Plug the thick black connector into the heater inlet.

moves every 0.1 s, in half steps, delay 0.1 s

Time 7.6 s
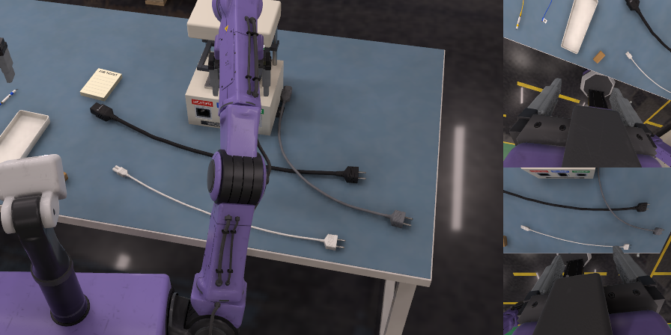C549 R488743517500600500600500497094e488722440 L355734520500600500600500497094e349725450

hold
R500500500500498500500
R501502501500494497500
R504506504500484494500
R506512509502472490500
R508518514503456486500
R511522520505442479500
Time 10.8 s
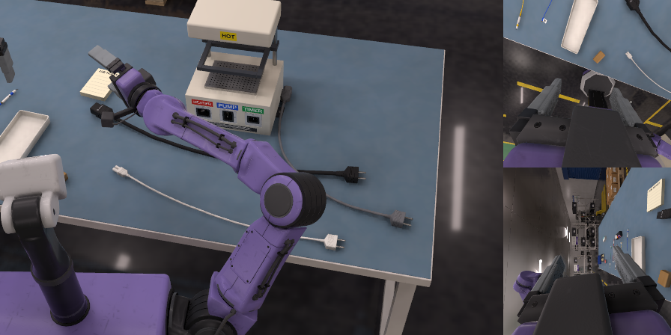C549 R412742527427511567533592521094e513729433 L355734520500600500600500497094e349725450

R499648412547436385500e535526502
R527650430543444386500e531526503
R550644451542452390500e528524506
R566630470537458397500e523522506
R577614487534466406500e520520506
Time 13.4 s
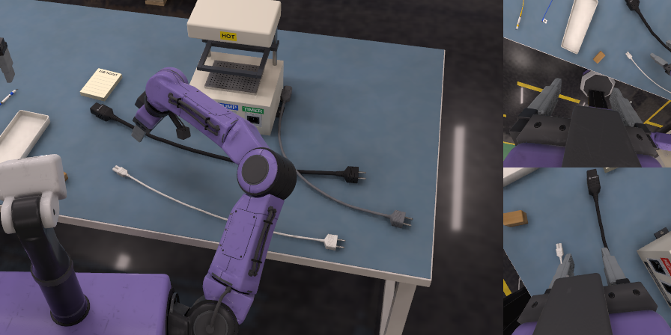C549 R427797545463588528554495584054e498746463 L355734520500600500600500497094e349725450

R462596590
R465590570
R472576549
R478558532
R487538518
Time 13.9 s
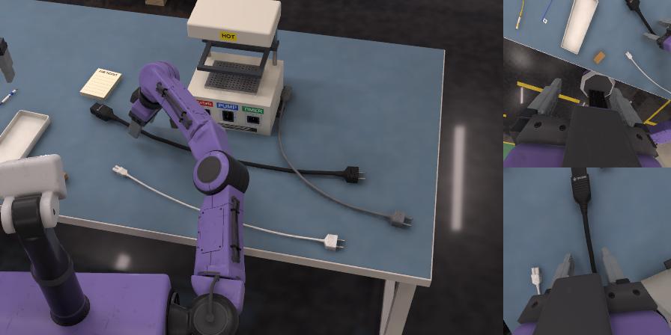C549 R419815562465592520550500586054e475765476 L355734520500600500600500497094e349725450

hold
R499508504500502500500
hold
hold
hold
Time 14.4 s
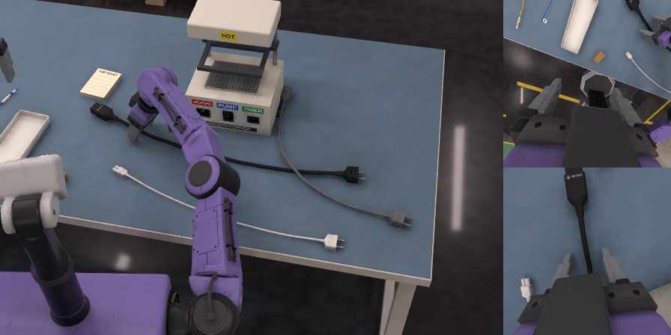C549 R418818564465591521551500586054e473767476 L355734520500600500600500497094e349725450

hold
R499500499500500500460
R499500499500500500460
R500500500500500500460
R500500500500500500485
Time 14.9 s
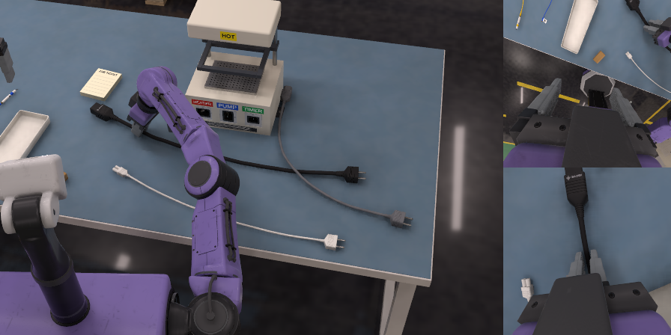C549 R418819564465591521551500586009e473767476 L355734520500600500600500497094e349725450

R501498499
R509496489500502500500
R520492478500506500500
R540492458500510500500
R560494439500516500500
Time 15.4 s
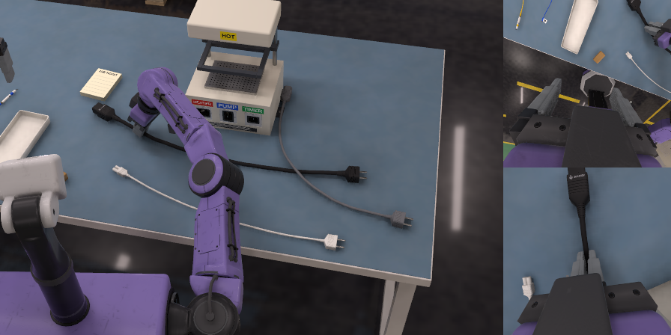C549 R419818562466591521552500585009e475766476 L355734520500600500600500497094e349725450

R575496419500520500500e624428453
R584498408500522500500
R582498404499522501500
R581500408497520500500
R568500421497518500500
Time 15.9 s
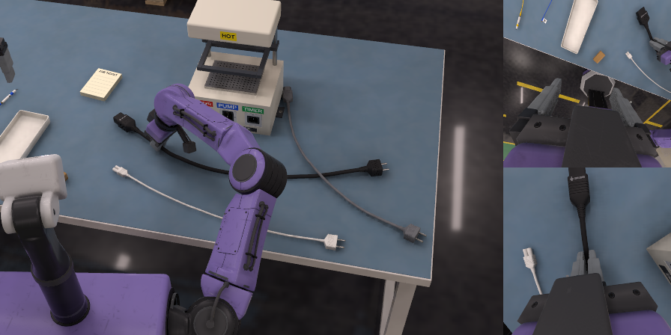C549 R433817548468591526563499578009e496753467 L355734520500600500600500497094e349725450

R556502437497514500500
R535502458499510499500
R520500478
hold
hold
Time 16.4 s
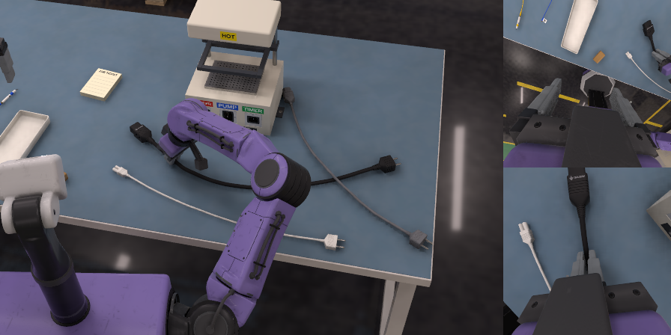C549 R442818538471591528569500573009e507746458 L355734520500600500600500497094e349725450

R501500499
hold
R500500500500500500540
R500500500500500500540
R500500500500500500530
hold
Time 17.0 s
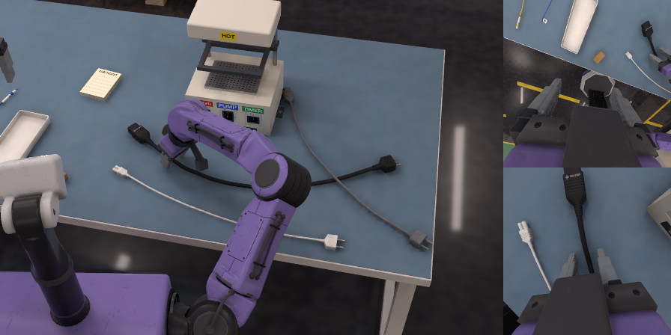C549 R442818538471592528569500573049e507746458 L355734520500600500600500497094e349725450

R501496499
R509478497
R523456492
R551434484e543490461
R581420472e563492445
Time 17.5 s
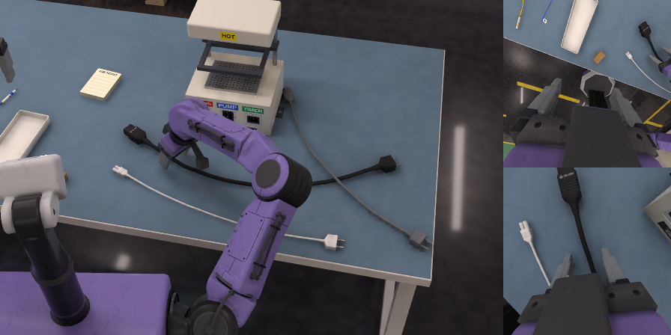C549 R443814537471592528569500573053e509745456 L355734520500600500600500497094e349725450

R610420464500502500500
R628428457497504500500
R639442452497506500500
R644454450496508499500
R648462449497508497500e579530415
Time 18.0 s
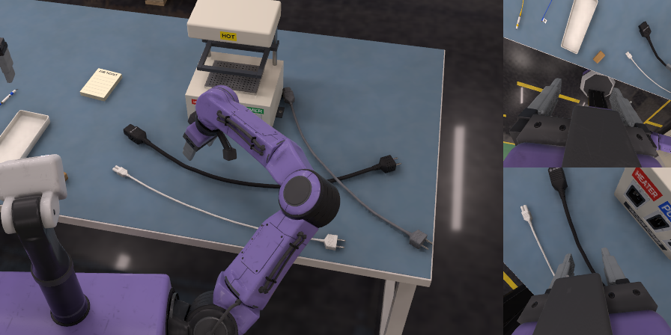C549 R464801531471591529570500571053e524745441 L355734520500600500600500497094e349725450

R649468447497508497500e574540418
R651474449497508497500e568548421
R652478448496508499500e562554423
R651482449494508497500e556566432
R651484449e553580440
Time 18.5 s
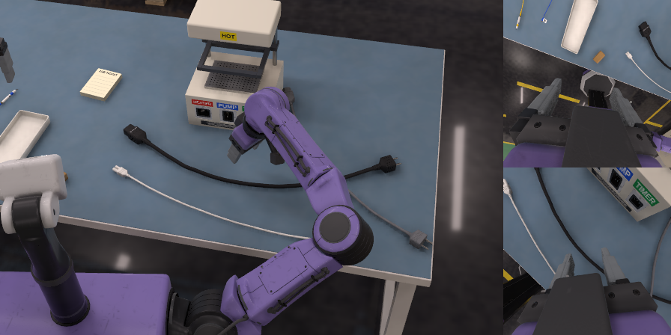C549 R489795522473592529573500568053e535752429 L355734520500600500600500497094e349725450

R652490448496508496500e549596450
R655492448497508497500e542594454
R655494448496510496500e532586458
R658494448e523574464
R655496448496508496500
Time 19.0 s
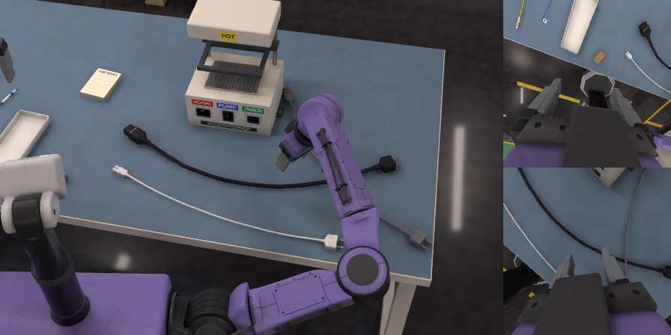C549 R517793513476593529577500564053e545768418 L355734520500600500600500497094e349725450

R657500446496508496500
R655502448497510497500
R652504448497508497500
R638504453497508497500
R615506461497506497500
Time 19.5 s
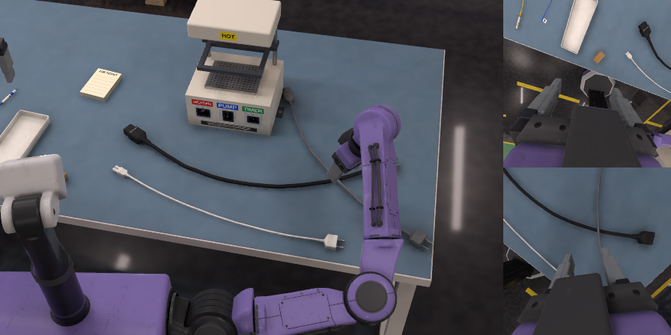C549 R546792503478593529580500560053e547778413 L355734520500600500600500497094e349725450

R578504472
hold
hold
hold
R503500500
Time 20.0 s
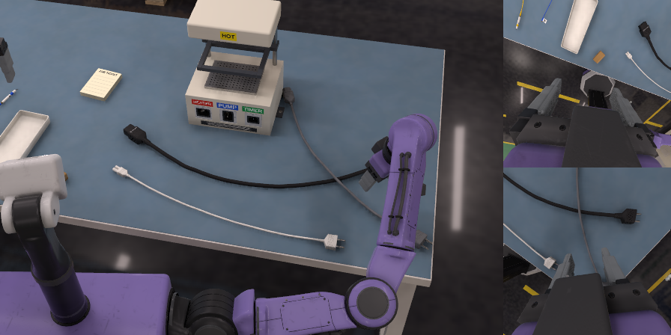C549 R561793498480594528581500558053e547779412 L355734520500600500600500497094e349725450

hold
hold
R497520503493498496480
R493540504487494490500
R489566505479490484500
R490582504475486480500
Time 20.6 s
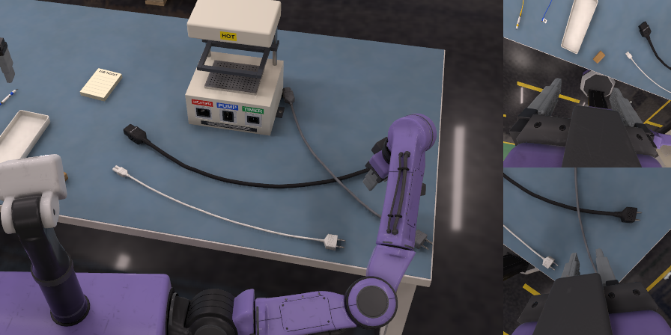C549 R561795498482595526581500559033e547779412 L355734520500600500600500497094e349725450

R493592501471486475500
R494594500472486477500
R497588500478488483500
R497576500
R500560500
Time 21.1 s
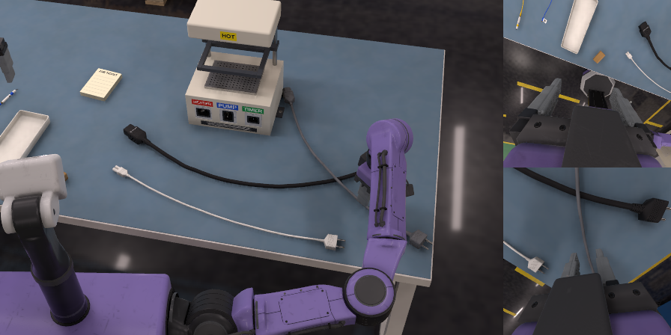C549 R560813499494600507575500566033e547778415 L355734520500600500600500497094e349725450

R500542500
R500524500
hold
hold
hold
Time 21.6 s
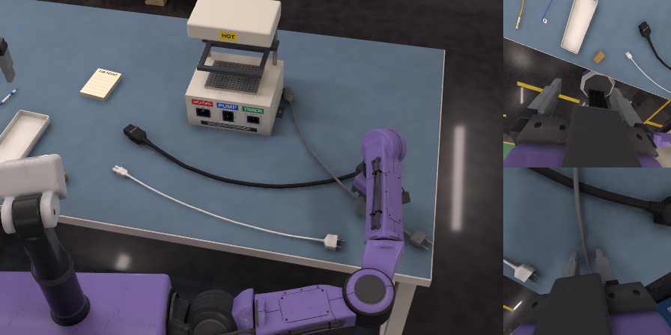C549 R560819499495600505574500567033e547779415 L355734520500600500600500497094e349725450

hold
R500502500499500499466
hold
R500504500
R497502500
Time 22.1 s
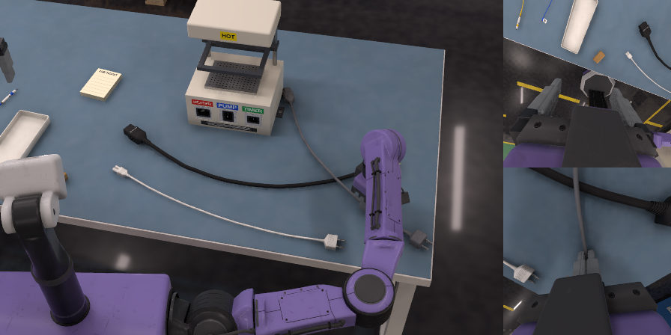C549 R560820499496600505574500567005e547779415 L355734520500600500600500497094e349725450

R489496503500492500500
R477488508500484500500
R460484513500470500500
R444486520500460500500
R435490524500452500500
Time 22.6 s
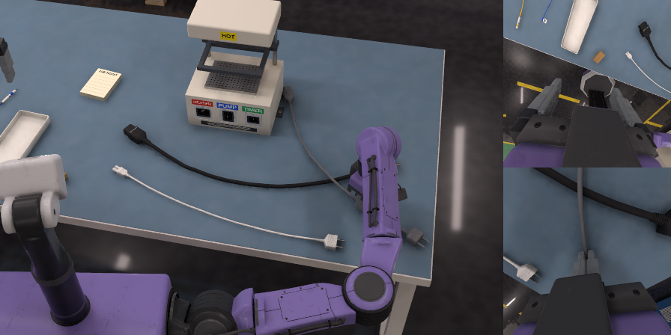C549 R555818500495600504566500575005e547777416 L355734520500600500600500497094e349725450

R430494526501448501500
R429496527501446501500e494484525
R430498526501448501500
R436500523500452500500
R444500520500460500500
